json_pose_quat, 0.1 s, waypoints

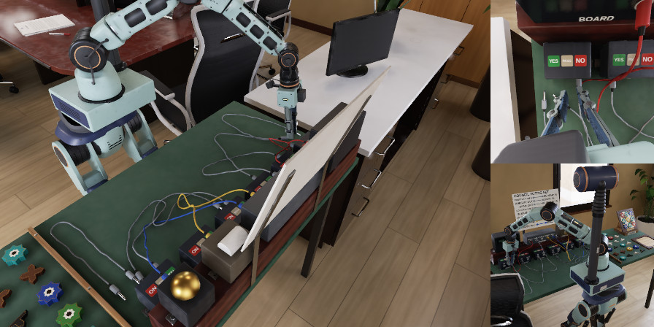R 553 389 79, 16 4 -99, 23 -97 0, 23. Base. Camera 1016 -535 833, -43 60 -67, 79 61 3
{"arm": {"position": [0.553, 0.389, 0.079], "rotation": [0.010, -0.990, -0.117, -0.084], "gripper": 0.023}, "base": [0.000, 0.000, 0.000]}

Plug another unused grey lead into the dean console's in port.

{"arm": {"position": [0.539, 0.399, 0.079], "rotation": [0.019, -0.969, -0.231, -0.083]}}
